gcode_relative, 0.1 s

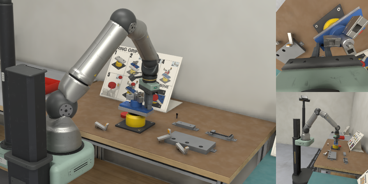R 552 -62 963, 0 0 -100, 47 88 0, 15. Base. Camera -1106 -1050 1691, 80 50 -32, 55 -84 4

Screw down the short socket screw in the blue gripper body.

G91 G1 X0.0 Y0.0 Z0.0 A0.0 B0.0 C7.2 S15.4
